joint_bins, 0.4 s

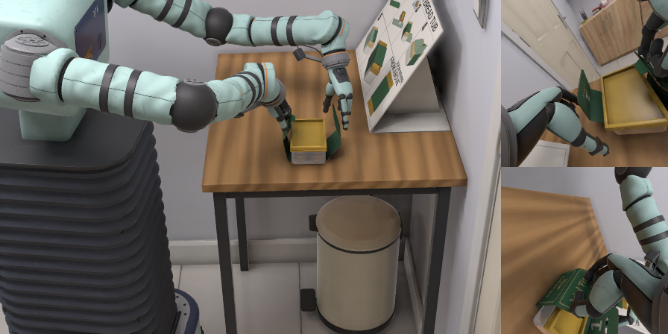R joints 86 25 -89 86 80 -35 -8, 490 106 876, 37 4 -93, -11 99 0, 15, tips 14 20 91, 14 58 91, 5 37 63. L joints 51 27 -17 62 93 -90 -10, 597 166 864, -13 -10 -99, -58 81 0, 51, tips 13 4 105, 13 -83 105, 5 -37 63. Torso joints 259. Base. Camera 689 -1441 1868, -15 80 -58, 99 15 -5

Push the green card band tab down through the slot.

128 128 128 128 128 128 128 46 128 128 128 128 128 128 128 128 128 114 136 126 164 131 121 151 161 128 128 128 128 128 128 128 128 128 128 128 128 128
